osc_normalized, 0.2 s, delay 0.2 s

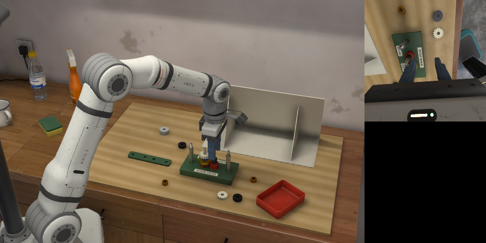R 543 240 147, 0 0 -100, -53 -85 0, 41. Base. Camera 230 -961 1077, 15 82 -55, 98 -19 -2

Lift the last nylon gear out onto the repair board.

[-0.028, 0.152, -0.020, 0.000, 0.000, 0.000, 0.25, 0.000, 0.000, 0.000]
